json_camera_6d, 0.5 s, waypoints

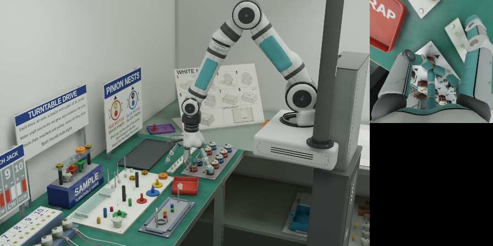R 25 168 1985, 0 94 35, 39 -32 86, 7, tips 0 -10 131, 95 -31 142, 8 10 132, -7 10 132, -96 -31 143. Camera 885, 0 -94 -35
{"arm": {"position": [0.025, 0.168, 1.985], "rotation": [-0.919, -0.139, 0.369, 0.394, -0.317, 0.863], "gripper": 0.007, "thumb": [0.000, -0.010, 0.131], "index": [0.095, -0.031, 0.142], "middle": [0.008, 0.010, 0.132], "ring": [-0.007, 0.010, 0.132], "little": [-0.096, -0.031, 0.143]}}

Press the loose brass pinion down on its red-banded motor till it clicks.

{"arm": {"position": [0.031, 0.139, 1.980], "rotation": [-0.950, -0.109, 0.292, 0.312, -0.329, 0.892], "gripper": 0.036, "thumb": [0.000, -0.027, 0.133], "index": [0.111, -0.036, 0.130], "middle": [0.017, 0.023, 0.133], "ring": [-0.016, 0.022, 0.133], "little": [-0.112, -0.036, 0.130]}}
